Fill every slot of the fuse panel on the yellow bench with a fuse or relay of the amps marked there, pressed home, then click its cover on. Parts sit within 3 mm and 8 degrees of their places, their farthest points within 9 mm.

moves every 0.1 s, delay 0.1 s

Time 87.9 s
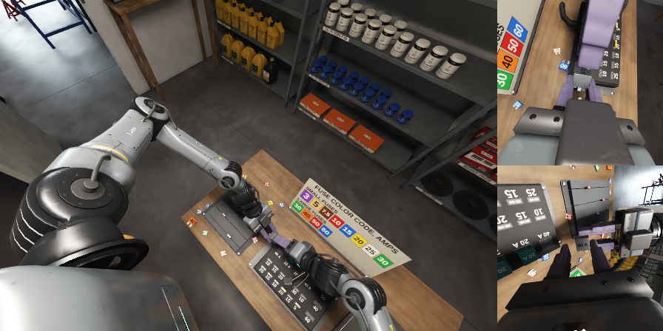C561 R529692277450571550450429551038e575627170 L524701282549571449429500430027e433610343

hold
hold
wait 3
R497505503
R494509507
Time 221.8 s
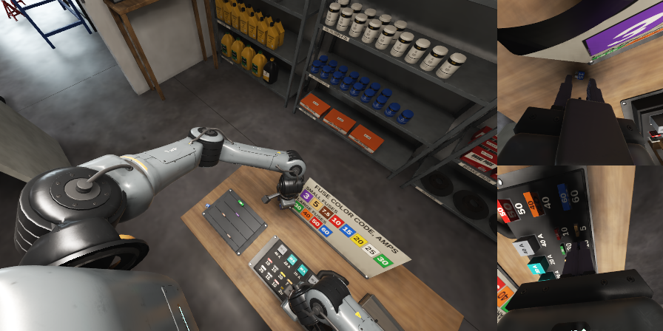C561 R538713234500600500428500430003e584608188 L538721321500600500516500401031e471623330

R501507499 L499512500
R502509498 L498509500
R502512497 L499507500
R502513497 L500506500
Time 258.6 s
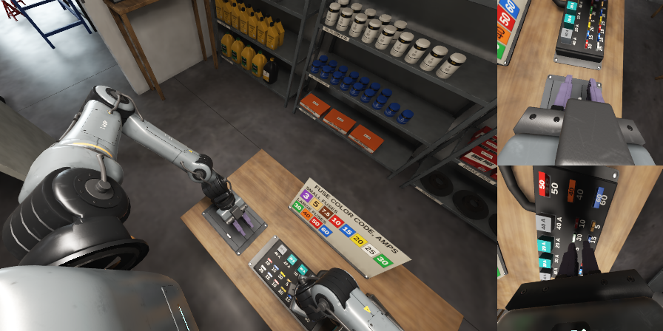C561 R547704234500600500470500405013e589597186 L501700289549570449428500430031e413600342

R553497464500471500500
R553497464499471500500
R553497465499470500500e506484453
R553497465500470500500e502488452
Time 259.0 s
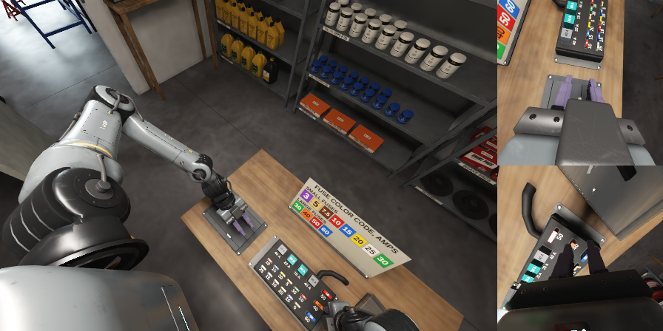C561 R571702219500600500514500401033e594587165 L501700289549570449428500430031e413600342

R552497465500472500500e499489456
R549497468500473500500e497491462
R540498474500477500500e497493474
R527499481500484500500e497497482
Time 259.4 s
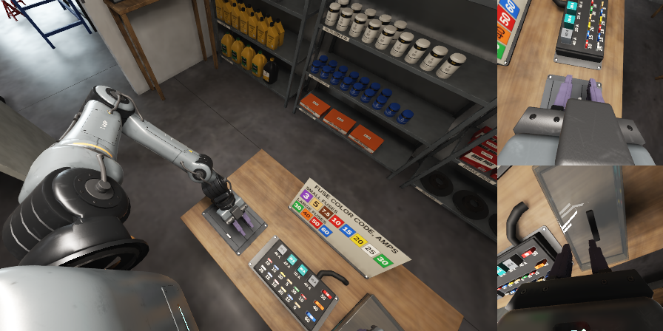C561 R592701205499600500551500414033e593583149 L501700288549570449428500430031e413600342

R516499490500491499500e497501487
R506500496e499500495
hold
R500500501500500500500
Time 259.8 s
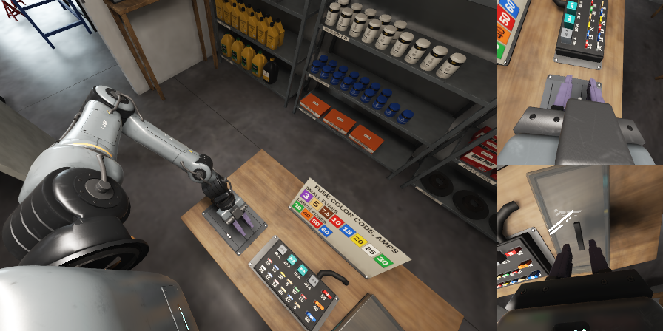C561 R596701202500600500558500419033e593583146 L501700288549570449428500430031e413600342

hold
hold
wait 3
R499508500
R499518500
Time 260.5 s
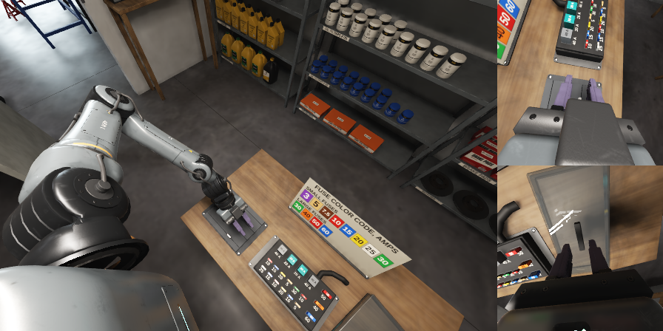C561 R596701202500600500558500419033e593583146 L501700289549570449428500430031e413600342

R499525500
R500527500500501500500
R500522500
R500515500
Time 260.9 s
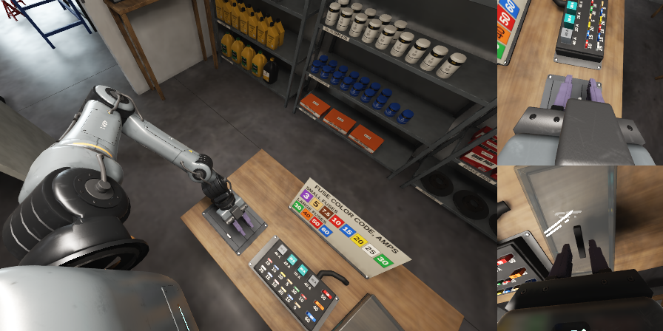C561 R596712202500600500558500418033e592590150 L501700289549571449428500430031e413600342

R500509500
R500506500
R500503500
R500501500
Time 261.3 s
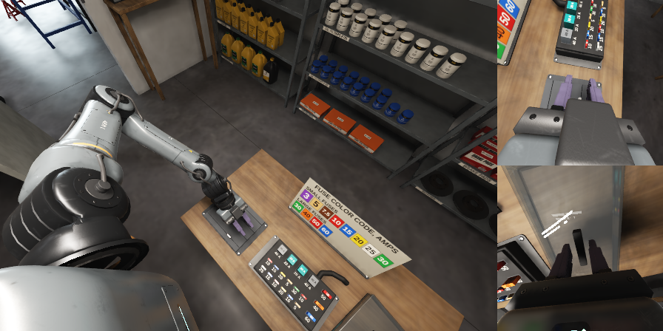C561 R596716202500600500557500418033e592592151 L501700289549570449428500430031e413600342

R500500500500500500466
hold
hold
hold
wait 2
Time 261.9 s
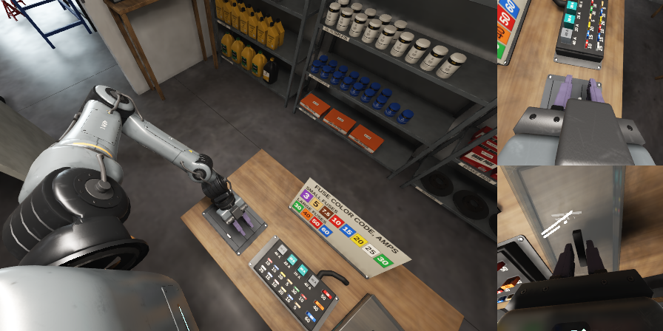C561 R596716202500600500557500418013e592592151 L501700289549570449428500430031e413600342

hold
hold
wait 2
R500487500
R500471500500501500500
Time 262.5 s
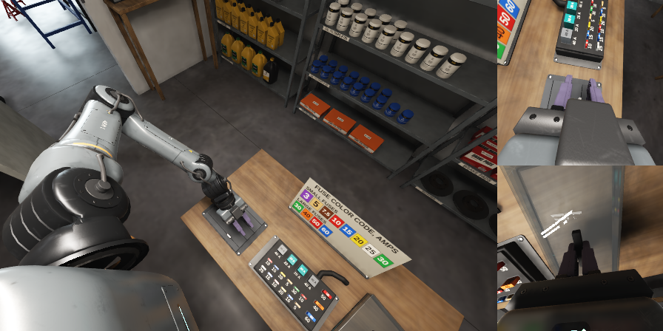C561 R595714202500600500558500418013e592590150 L501700289549571449428500430031e413600342

R501456500500509500500
R497450503500517500500e500476483
R483461515500524500500e502484499
R468478528500529500500
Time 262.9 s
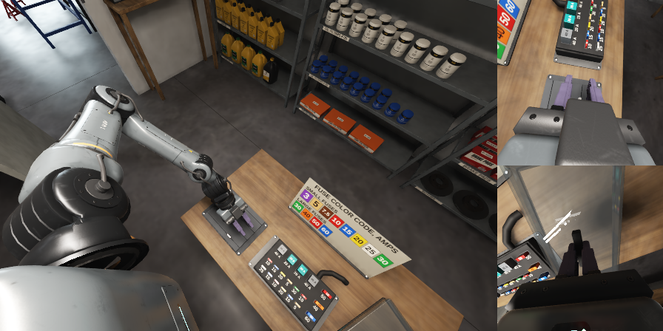C561 R593695205501600500536500407013e593582145 L501700288549570449428500430031e413600342

R458491535500531501500
R457497537500531501500
R457500537500530500500
R456500537500530500500e499516544
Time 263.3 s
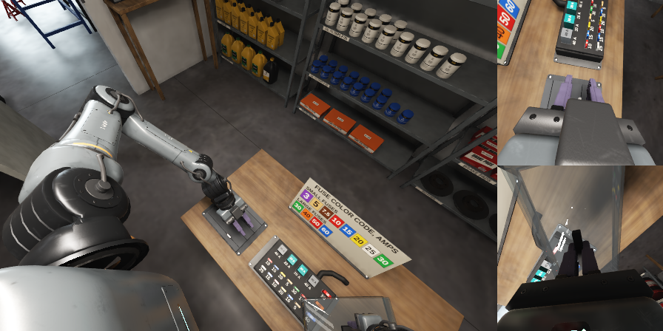C561 R574693221500600500490500401013e594587160 L501700289549570449428500430031e413600342

R457500537500531501500e497513546
R457499537500531501500
R457500536500530500500
R458502535500529500500e486513549
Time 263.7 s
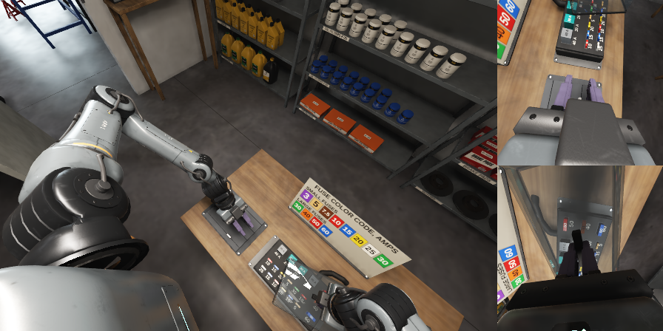C561 R555693237500600500446500416013e591595180 L501700289549571449428500430031e413600342

R465511530500521500500e485508545
R475521521500512500500e485512533
R487524511e489515515
R496521503e494512504
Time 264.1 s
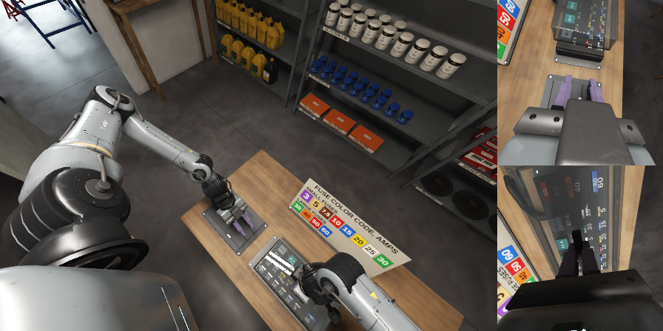C561 R543701247500600499429499430013e585600195 L501700289549571449428500430031e413600342

R501514500
R501508499
R500505500
R500506500500501500500
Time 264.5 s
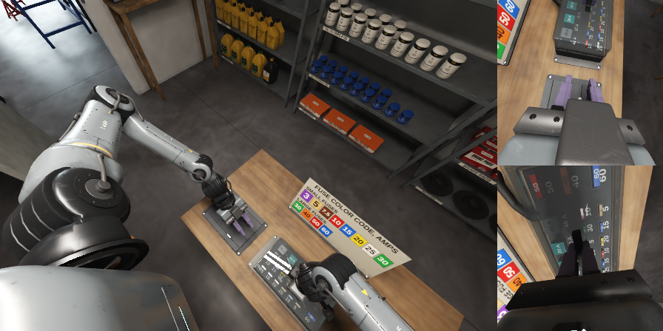C561 R543706247500600500429500430013e584603195 L501700289549570449428500430031e413600342

R500508500
R500509499
R500511499
R500514499
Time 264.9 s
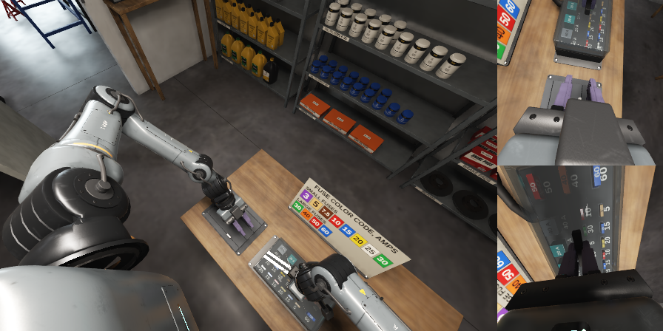C561 R543707247500600500429500430013e583604195 L501700289549570449428500430031e413600342

R500515499
R500514499
R500508499
R500502500
R500500500
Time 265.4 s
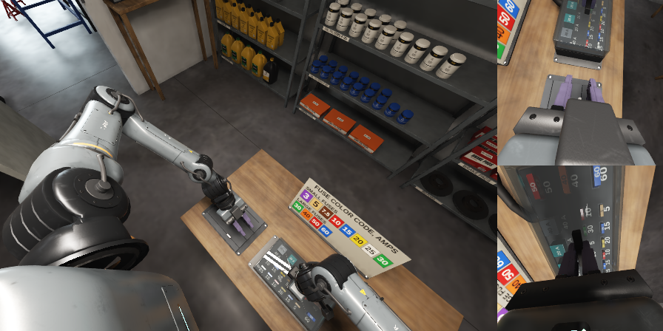C561 R543707247500600500429500430013e583604195 L501700289549570449428500430031e413600342

hold
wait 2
R500501500500500500527
hold
hold
